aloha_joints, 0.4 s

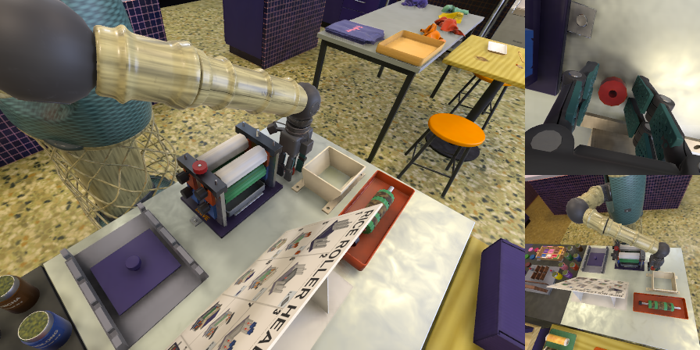R joints 112 11 59 94 -68 -63 84, 727 117 871, 0 0 -100, 21 98 0, 44. Torso joints 582. Base. Camera 914 -418 1432, -32 60 -73, 86 51 5
[1.952, 0.184, 1.024, 1.632, -1.184, -1.108, 1.466, 0.39, 0.582, 0.000, 0.000, 0.000]

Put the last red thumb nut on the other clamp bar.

[1.946, 0.186, 1.030, 1.632, -1.190, -1.112, 1.468, 0.00, 0.582, 0.000, 0.000, 0.000]
